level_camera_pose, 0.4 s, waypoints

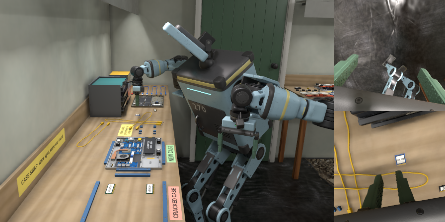R -185 501 1872, 0 100 -1, -1 1 100, 24. L 259 438 987, 0 100 0, -90 0 43, 110. Base. Camera 591, 0 28 96, 100 -1 0
R454625718500600499499501600024 L565610497500600500410500543110 B500500500

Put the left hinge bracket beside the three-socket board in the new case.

R451627755500600500499500600024
